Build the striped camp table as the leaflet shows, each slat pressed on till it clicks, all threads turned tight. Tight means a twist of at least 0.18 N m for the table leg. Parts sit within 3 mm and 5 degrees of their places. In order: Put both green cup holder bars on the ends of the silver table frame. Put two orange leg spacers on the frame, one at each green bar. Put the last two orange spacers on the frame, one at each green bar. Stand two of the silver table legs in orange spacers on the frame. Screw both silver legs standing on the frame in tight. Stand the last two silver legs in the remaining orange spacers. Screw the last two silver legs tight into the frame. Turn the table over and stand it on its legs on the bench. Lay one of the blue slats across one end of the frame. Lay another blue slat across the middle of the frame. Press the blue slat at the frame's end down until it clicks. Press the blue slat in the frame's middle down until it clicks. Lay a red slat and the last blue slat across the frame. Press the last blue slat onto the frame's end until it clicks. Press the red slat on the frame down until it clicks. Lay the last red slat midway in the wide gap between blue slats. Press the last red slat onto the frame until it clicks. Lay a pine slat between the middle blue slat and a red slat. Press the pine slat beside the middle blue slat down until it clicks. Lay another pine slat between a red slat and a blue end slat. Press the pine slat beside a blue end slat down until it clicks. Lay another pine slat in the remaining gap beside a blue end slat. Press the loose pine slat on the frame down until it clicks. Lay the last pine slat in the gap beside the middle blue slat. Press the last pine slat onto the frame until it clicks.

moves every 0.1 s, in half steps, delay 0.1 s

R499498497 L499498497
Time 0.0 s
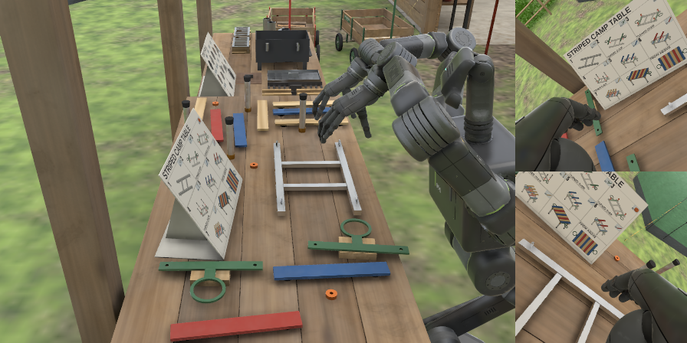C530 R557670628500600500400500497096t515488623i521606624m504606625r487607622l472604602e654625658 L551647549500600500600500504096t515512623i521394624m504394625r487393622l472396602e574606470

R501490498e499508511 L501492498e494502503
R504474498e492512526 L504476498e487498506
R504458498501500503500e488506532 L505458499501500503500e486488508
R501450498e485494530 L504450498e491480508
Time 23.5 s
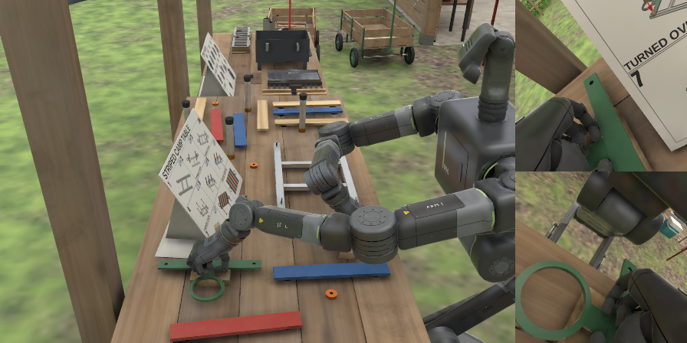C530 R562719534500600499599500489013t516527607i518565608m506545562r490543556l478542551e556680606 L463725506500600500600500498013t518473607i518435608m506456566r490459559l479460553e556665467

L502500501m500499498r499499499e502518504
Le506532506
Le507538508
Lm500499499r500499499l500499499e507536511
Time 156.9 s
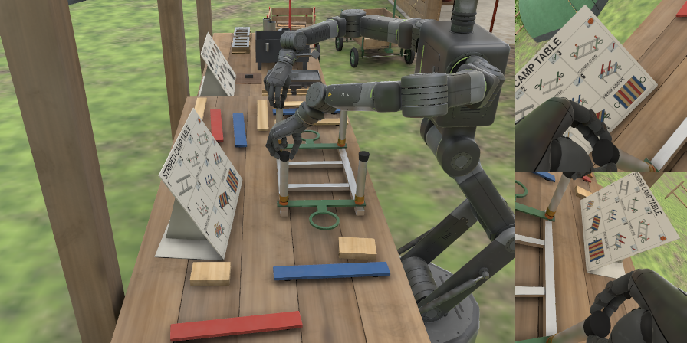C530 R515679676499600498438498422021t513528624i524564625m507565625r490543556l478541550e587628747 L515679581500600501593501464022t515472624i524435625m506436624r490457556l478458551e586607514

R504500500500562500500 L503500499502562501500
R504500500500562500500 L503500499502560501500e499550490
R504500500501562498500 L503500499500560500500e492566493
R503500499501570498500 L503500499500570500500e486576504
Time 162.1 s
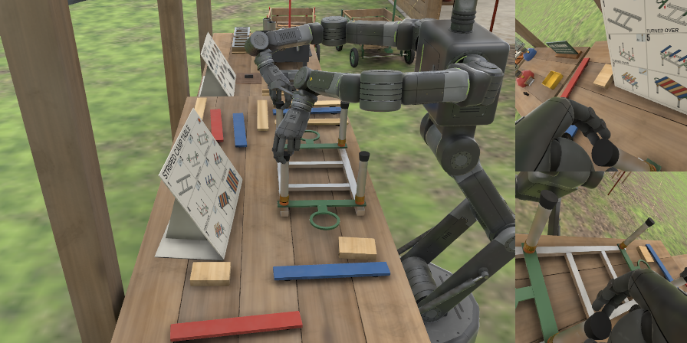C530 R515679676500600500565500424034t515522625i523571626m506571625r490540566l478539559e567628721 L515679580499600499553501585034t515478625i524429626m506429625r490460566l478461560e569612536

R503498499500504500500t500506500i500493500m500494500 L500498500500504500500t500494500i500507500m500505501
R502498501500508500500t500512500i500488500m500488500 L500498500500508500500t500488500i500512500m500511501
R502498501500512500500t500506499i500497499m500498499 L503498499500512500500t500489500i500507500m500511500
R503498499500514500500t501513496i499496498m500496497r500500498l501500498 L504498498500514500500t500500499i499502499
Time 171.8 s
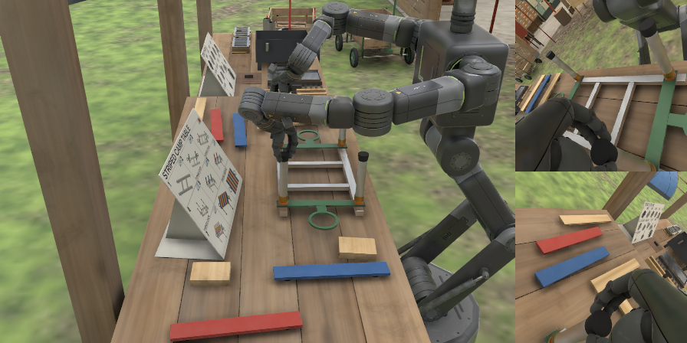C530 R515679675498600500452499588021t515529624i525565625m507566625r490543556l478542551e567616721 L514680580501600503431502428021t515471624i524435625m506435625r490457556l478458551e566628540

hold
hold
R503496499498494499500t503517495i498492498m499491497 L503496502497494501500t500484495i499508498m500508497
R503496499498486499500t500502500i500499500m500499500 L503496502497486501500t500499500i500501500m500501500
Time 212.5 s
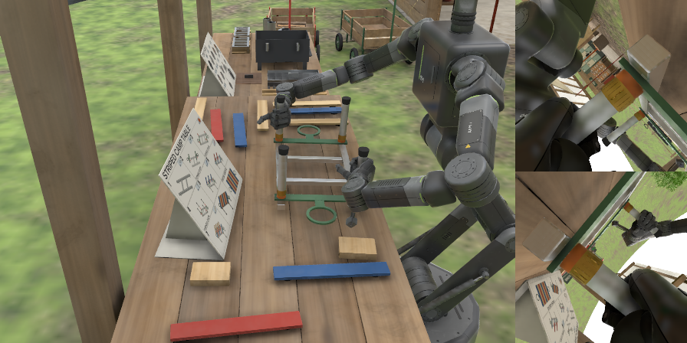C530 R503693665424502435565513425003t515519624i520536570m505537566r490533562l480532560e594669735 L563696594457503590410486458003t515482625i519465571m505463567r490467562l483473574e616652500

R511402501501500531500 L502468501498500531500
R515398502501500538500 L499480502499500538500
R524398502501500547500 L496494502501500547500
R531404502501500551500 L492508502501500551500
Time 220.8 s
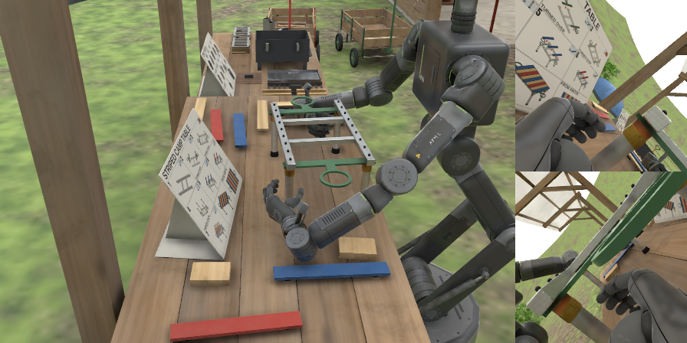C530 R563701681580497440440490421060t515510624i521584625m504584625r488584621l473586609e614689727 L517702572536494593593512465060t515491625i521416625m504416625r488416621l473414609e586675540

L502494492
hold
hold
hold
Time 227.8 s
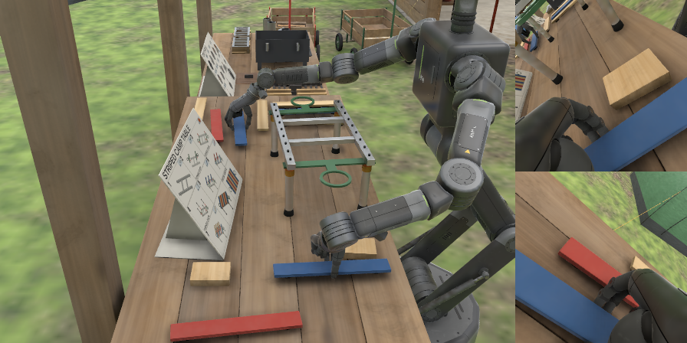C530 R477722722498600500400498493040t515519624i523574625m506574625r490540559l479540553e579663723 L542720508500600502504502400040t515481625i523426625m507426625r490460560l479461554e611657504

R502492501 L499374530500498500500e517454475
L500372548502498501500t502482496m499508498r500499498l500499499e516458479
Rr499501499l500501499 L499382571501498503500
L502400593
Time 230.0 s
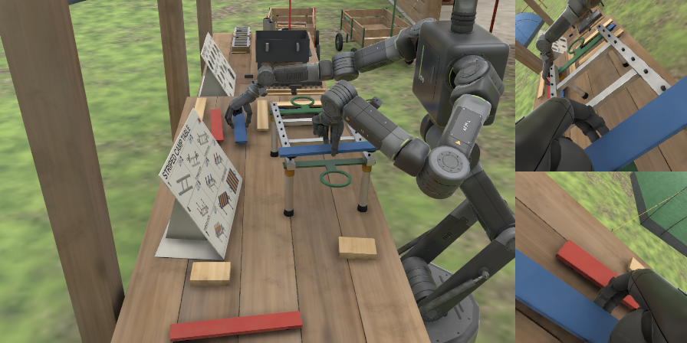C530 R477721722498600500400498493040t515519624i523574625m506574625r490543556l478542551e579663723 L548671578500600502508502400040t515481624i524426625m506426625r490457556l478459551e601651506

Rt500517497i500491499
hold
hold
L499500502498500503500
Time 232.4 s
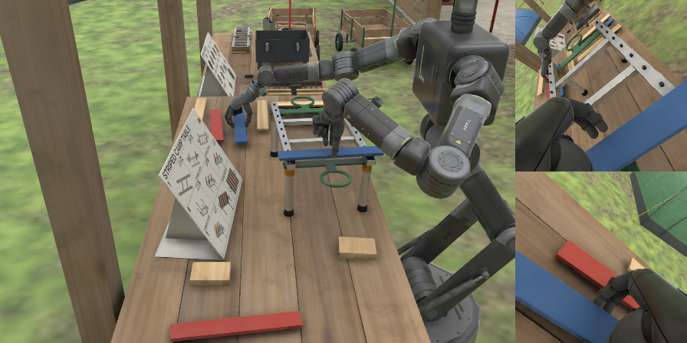C530 R477720722498600500400498493040t516519624i524574626m507574625r490543556l478542551e579663724 L548670576498600497508497400057t515490625i524417626m506417626r490458560l478460554e601650506

L505498471490500497500r500500502l500500502
L504500484495500497500
Ll501500502
Lr500501501
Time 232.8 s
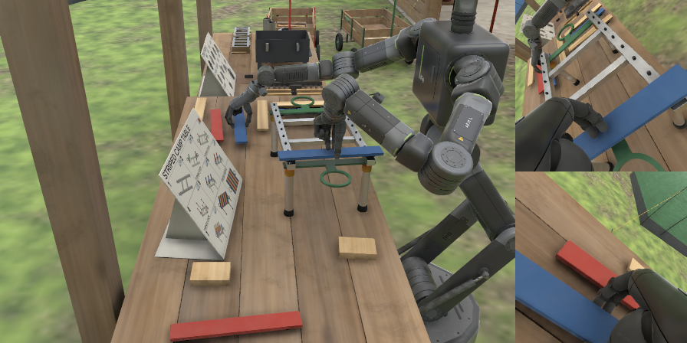C530 R477720722498600500400498493040t516519624i524574626m507574625r490543556l478542551e579663724 L548669569501599490508489401058t515490625i524417625m506417626r490459564l478460558e601648505

Ll501500501
Lr500501501
Lr500500501
L500506500r500500501
L500516500
L500524500
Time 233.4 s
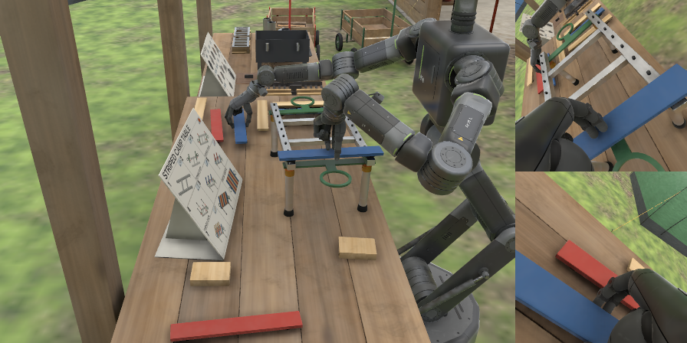C530 R477720722498600500400498493040t516519624i524574626m507574625r490543556l478542551e579663724 L548670569501599489508489401058t515490625i524417625m506417626r490460566l479461559e601648505

L503528499m500499500
L502530497
L501530494i499497501
Lm500496501
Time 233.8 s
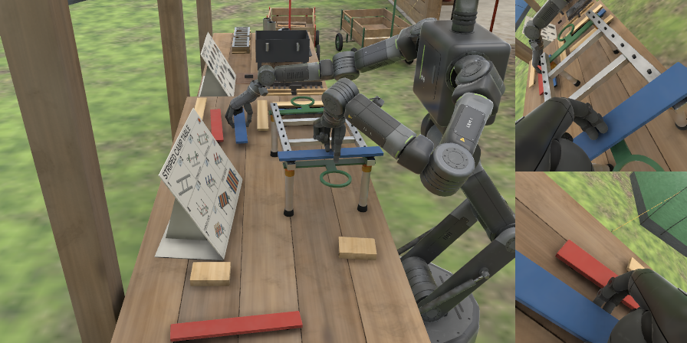C530 R477720722498600500400498493040t516519624i524574626m507574625r490543556l478542551e579663723 L548672570500600492508492401056t515490625i524420625m506420625r490460566l479461559e602649505

Li499495501m500495501
L501520494m500494501
L500506496491500499500i499494501
L502490497m501494501
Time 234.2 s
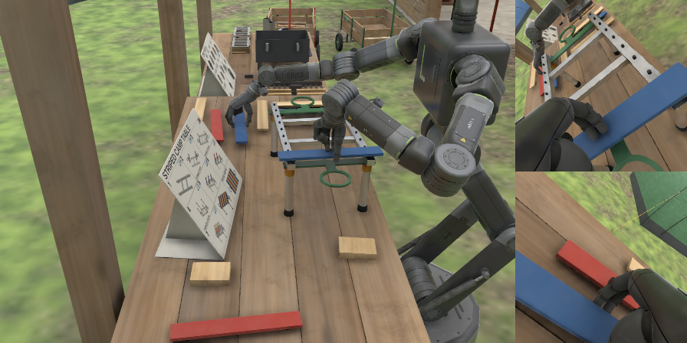C530 R477720722498600500400498493040t516519624i524574626m507574625r490543556l478542551e579663723 L548672569500600493508493401057t515490625i524419625m506419625r490460566l479461559e603649505

L501478498
L502474501i500499500m500500501
L503482502i501502500m500503500
Rt500517496i498491498 Li501503500
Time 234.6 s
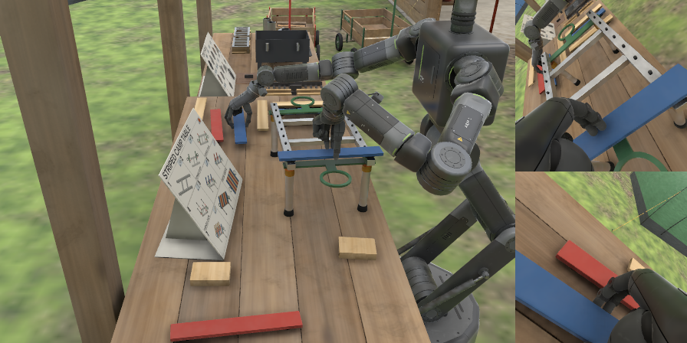C530 R477720722498600500400498493040t516519624i524574626m507574625r490543556l478542551e579663724 L548668569501599490508490401062t515490625i523414626m507413626r490460566l479461559e601648505

R503498499
hold
R501486498
R504466498
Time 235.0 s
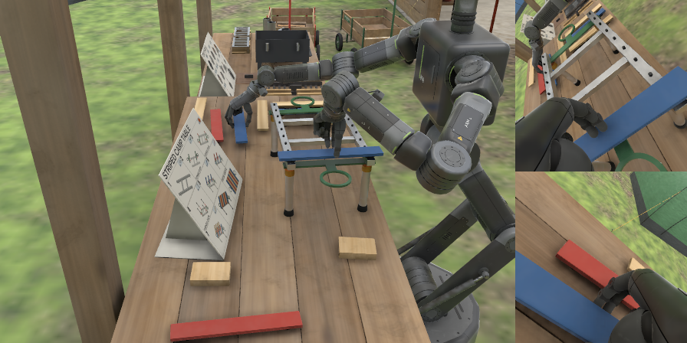C530 R477720722498600500400498493040t515519624i523574625m506574625r490543556l478542551e579663724 L548668569500599489508489401059t515490625i524417626m507416626r490460566l479461559e601647505

R507434495
R510400490
R517376482
R526370471
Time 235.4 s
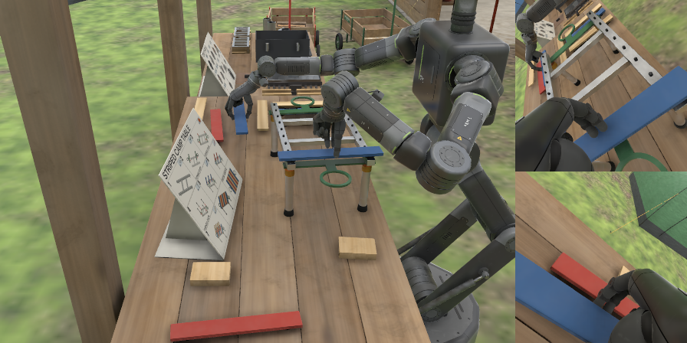C530 R478707721498600500400497493040t515519624i523574625m506574625r490543556l478542551e581660728 L548668569501599489508489401059t515490625i524417626m507416626r490460566l479461559e601647505

R536374458501496498500
R545384445502492497500
R556396431499480497500
R566408418499464497500
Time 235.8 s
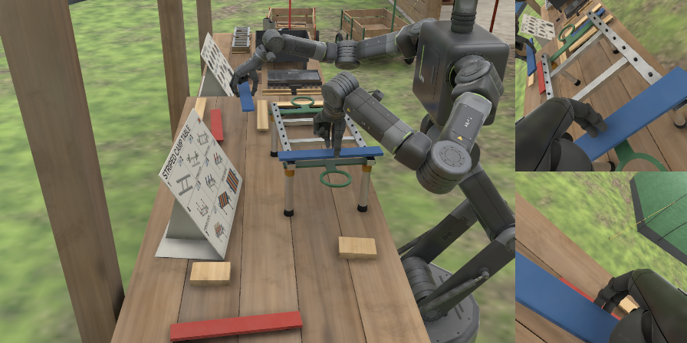C530 R485681713498600501400498490040t515519624i523574625m506574625r490543556l478542551e583654735 L548668569501599489508489401059t515490625i524417626m507416626r490460566l479461559e601647505

R571426412500450496500e500478512
R576440400500438496500
R578456395499434497500
R579468391498432496500
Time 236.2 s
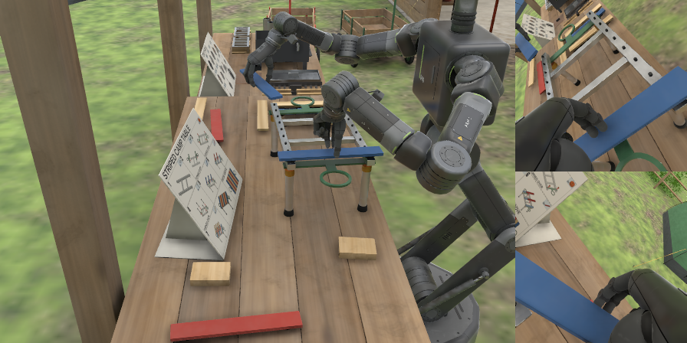C530 R500665694499600501410500457040t515519624i523574625m506574625r490543556l478542551e583650737 L548668569501599489508489401059t515490625i524417626m507416626r490460566l479461559e601647505

R581478387498430496500
R580486384497432498500
R578494383497434498500
R578500383497432498500
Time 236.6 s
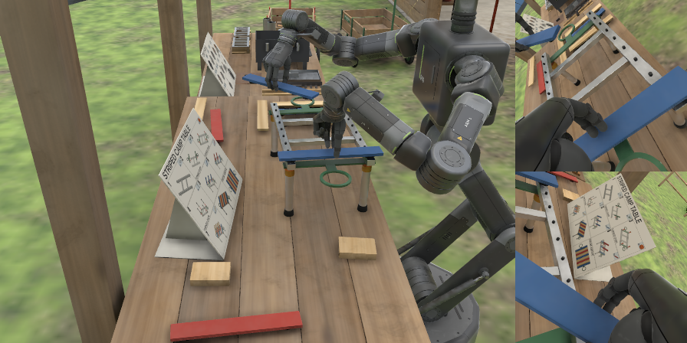C530 R517660670500600500441501419040t515519624i523574625m506574625r490543556l478542551e580651733 L548668569501599489508489401059t515490625i524417626m507416626r490460566l479461559e601647505

R576508384497434501500
R573516385497436501500
R567526391496444500500
R560536403497458501500
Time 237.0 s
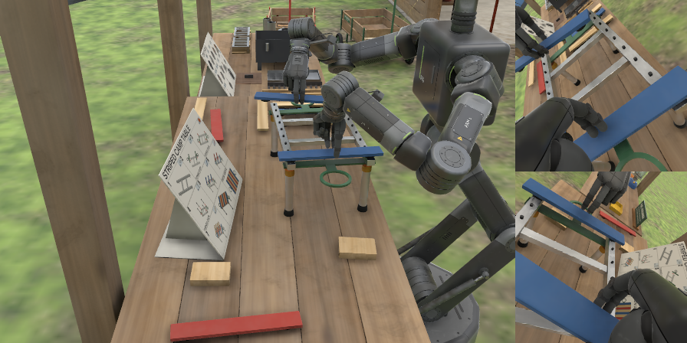C530 R533662645500600500486500401040t515519624i523574625m506574625r490543556l478542551e573655720 L548668569501599489508489401059t515490625i524417626m507416626r490460566l479461559e601647505

R546540427497474501500
R528530459t502517497
R513518482498498499500
R506510494
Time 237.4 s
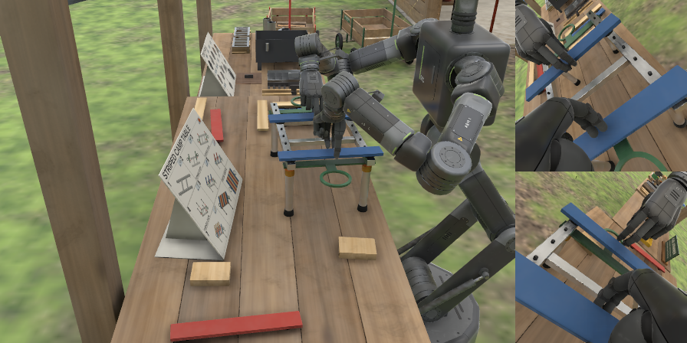C530 R542670628500600498508498400040t515519624i523574625m506574625r490543556l478542551e571660711 L548668569501599489508489401059t515490625i524417626m507416626r490460566l479461559e601647505

hold
R502500501
R502498501
hold
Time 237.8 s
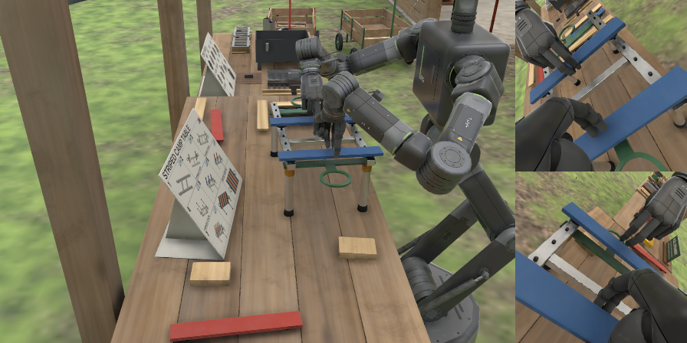C530 R543672627501600498508498400040t515519624i523574625m506574625r490543556l478542551e571661710 L548668569500599489508489401059t515490625i524417626m507416626r490460566l479461559e601647505

hold
hold
hold
R501498505
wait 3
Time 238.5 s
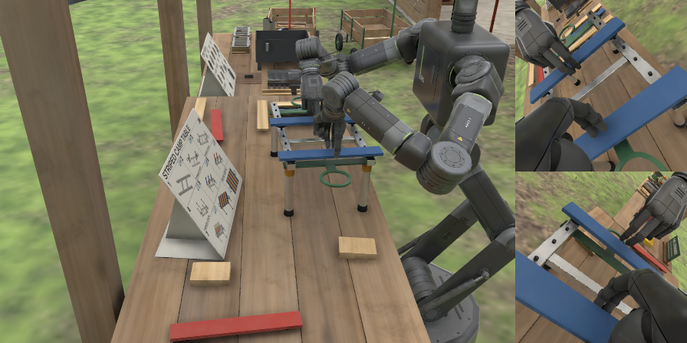C530 R543672627501600498508498400040t515519624i523574625m506574625r490543556l478542551e572661710 L548668569501599489508489401059t515490625i524417626m507416626r490460566l479461559e601647505

R505500503
R507504504502500501500
R507506504
R502506504
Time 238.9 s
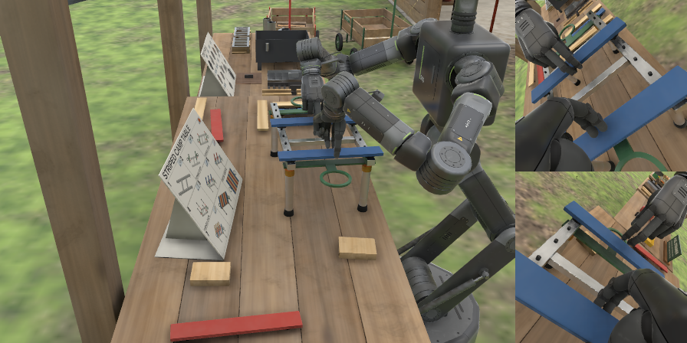C530 R543673627500600499508499400040t515519624i523574625m506574625r490543556l478542551e572662710 L548668569501599489508489401059t515490625i524417626m507416626r490460566l479461559e601647505

R501506503
R501506503
R503502502
hold
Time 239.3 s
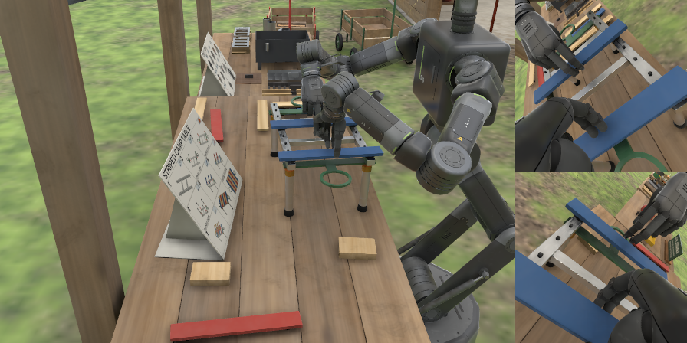C530 R543675628500600499508499400040t515519624i523574625m506574625r490543556l478542551e572662711 L548668569501599489508489401059t515490625i524417626m507416626r490460566l479461559e601647505

hold
hold
R501502503t501509499i500496499m500496499
R501504503t501500500i500499500m500499500
R501502503498500499500t500499500i500501500m500501500
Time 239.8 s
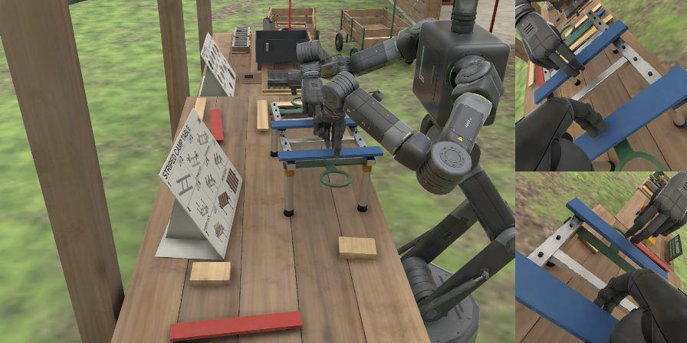C530 R543675628500600499508499400041t515518624i523574625m506574625r490543556l478542551e573663711 L548668569501599489508489401059t515490625i524417626m507416626r490460566l479461559e601647505

Rt500499500i500502500m500502500
Rt500499500i500502500m500502500
R503496502t500498500i500503500m500503500
R502482504t500493500i500507500m500507500r500498503l500499503
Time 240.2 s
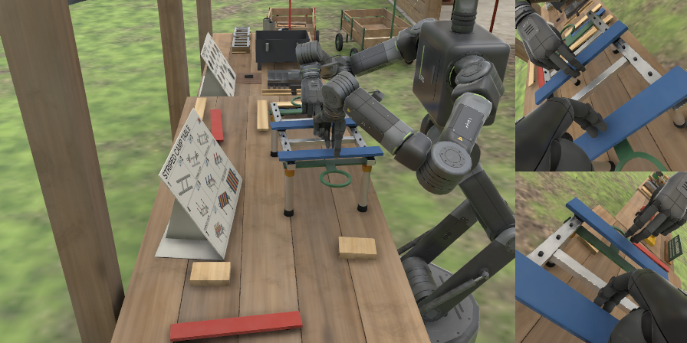C530 R543675628501600498508498400045t515517624i523576625m507577625r490543556l478542551e573663711 L548668569501599489508489401059t515490625i524417626m507416626r490460566l479461559e601647505

R500468507502500501500t500494500r500499503
R500466523510500503500r500498506l501498506
R499474538517500503500l500499503
R498488540515500502500l500500503
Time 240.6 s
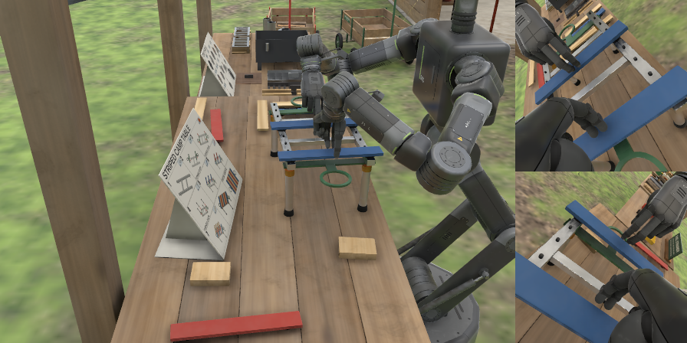C530 R543670631499600503508503400057t515511624i523583625m507583625r490541561l478540556e571660711 L548668569501599489508489401059t515490625i524417626m507416626r490460566l479461559e601647505

R498498531512500500500r500500502l500500502
R502502517r500500502
R501498505r500500502
Rr500500502l501500501
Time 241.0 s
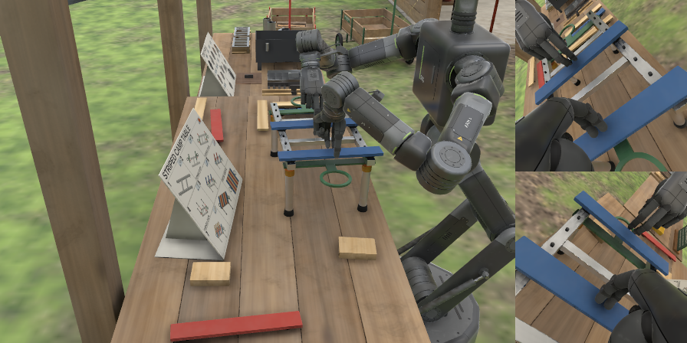C530 R543669636499600510508510401058t515510624i523583625m507583625r490541564l478540558e571657714 L548668569501599489508489401059t515490625i524417626m507416626r490460566l479461559e601647505

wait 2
Rl500499501
R502506504
R503516502502500501500
R502524501
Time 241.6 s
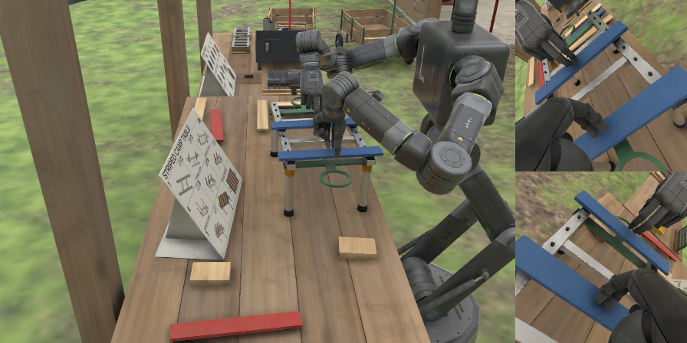C530 R543671636499599510508510401058t515510624i523583625m507583625r490541565l479539560e571657714 L548668569501599489508489401059t515490625i524417626m507416626r490460566l479461559e601647505

R502528501
R502532504
R501530505i500503501m500502501
R500530507i501504501m500503501
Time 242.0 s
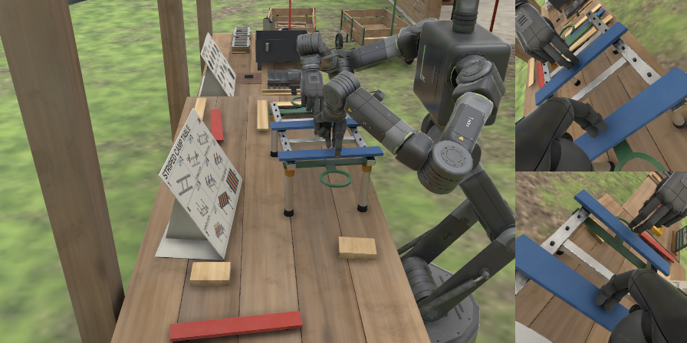C530 R543672636498600507508508401055t515510624i523580624m506581624r490541565l478539560e572658714 L548668569500599489508489401059t515490625i524417626m507416626r490460566l479461559e601647505

R500528507507498500500i501505501
R500520507i501506502m500505502 L499498502
R500504507i501506502 L499496502
R501474519i501506501 L499488490
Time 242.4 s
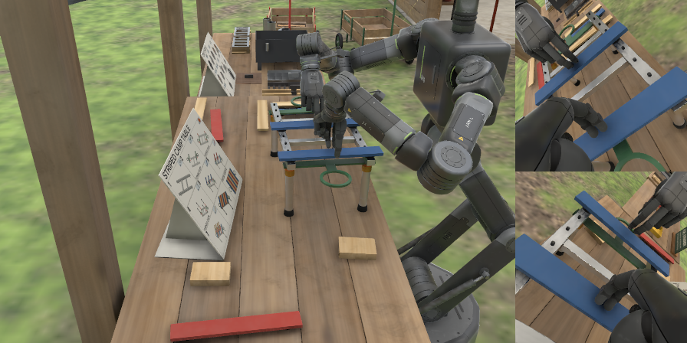C530 R543671636499600507509507401057t515510624i523582625m506582625r490541565l478539560e572658714 L548668569500599489508489401059t515490625i524417626m507416626r490460566l479461559e601647505

R500434537i501505500m500503501 L501478470
R501406563i500499499m500499499 L502482444
R503404592i499497500m500498499e506436559 L505498415
R505424593e515436566 L505510411
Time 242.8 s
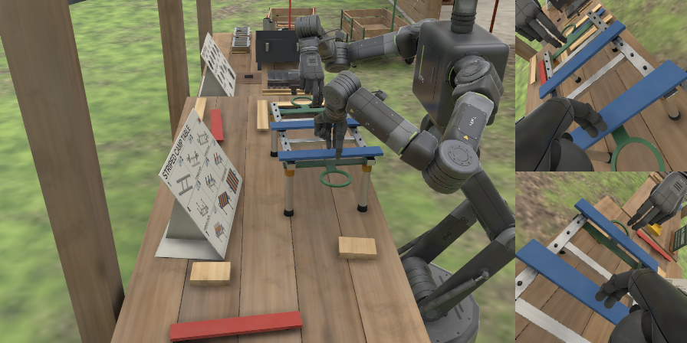C530 R542657646499599510509510401060t515510624i524585626m506585626r490541565l478539560e570652718 L548665560500599490508490401059t515490625i524417626m507416626r490460566l479461559e603645503

R502448568e514456547 L505512431
R501470542 L502510457
L500504484
hold
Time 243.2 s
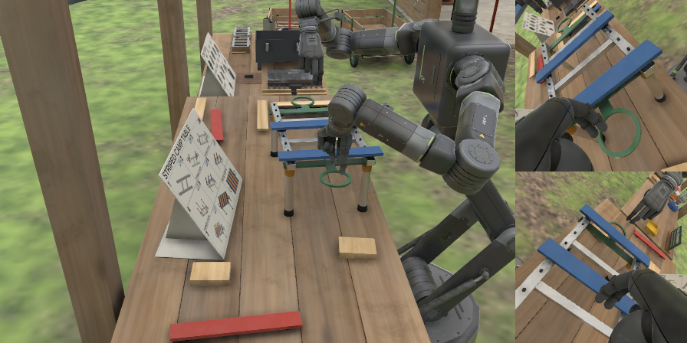C530 R542648659498599510509510401059t515510624i523584626m506584625r490541565l478539560e573642728 L548668546500599490508490401059t515490625i524417626m507416626r490460566l479461559e612643498

hold
hold
hold
hold
L501498505
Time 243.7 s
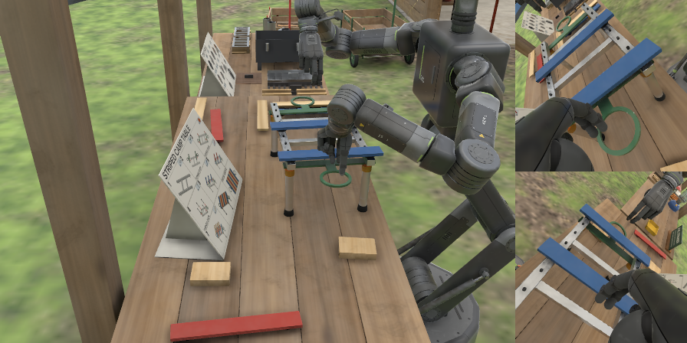C530 R542648659499599511509511401059t515510624i523584626m506584625r490541565l478539560e573642728 L548668546501599489508489401059t515490625i524417626m507416626r490460566l479461559e612643498

hold
L502498504
hold
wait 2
B501506494
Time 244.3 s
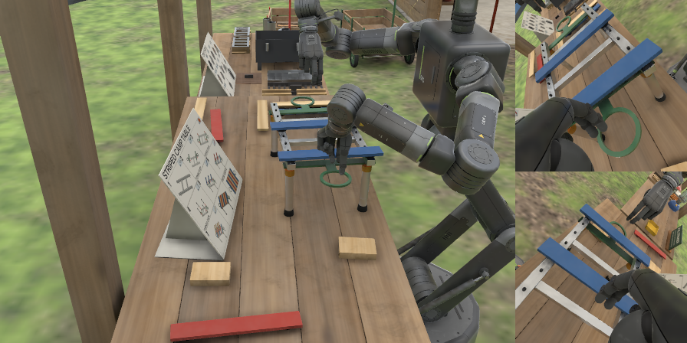C530 R542648659499599511509511401059t515510624i523584626m506584625r490541565l478539560e573642728 L548668547500599489508489401059t515490625i524417626m507416626r490460566l479461559e612643498

B502516483
B503527471
B504537461
B505545454
